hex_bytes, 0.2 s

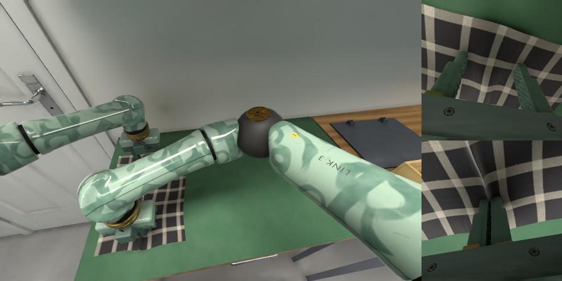R -182 480 133, -1 100 -1, 99 1 17, 2. L -218 470 365, 0 100 0, 98 0 18, 58. Base. Head -10 46. Camera 493, 0 72 70, 100 0 0

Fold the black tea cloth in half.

800800800800800800FFF7EC809831800800800797800800800800800
